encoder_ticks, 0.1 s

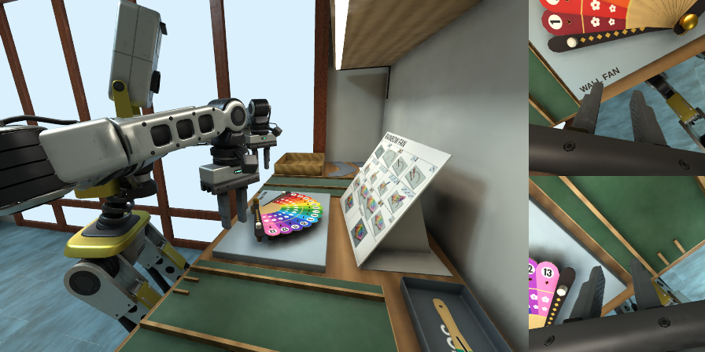R joints 121 74 -107 121 -76 97 -84, 350 -312 964, 0 0 -100, -77 -64 0, 30. L joints 85 27 -66 98 89 -113 -172, 431 96 974, 0 0 -100, -89 -45 0, 32. Torso joints 331. Base. Camera 389 -778 1186, 6 96 -27, 100 -7 -4
3426,2891,834,3420,1182,3157,1093,30,3020,2353,1302,3167,3062,765,85,32,331,0,0,2048

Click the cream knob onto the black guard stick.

done
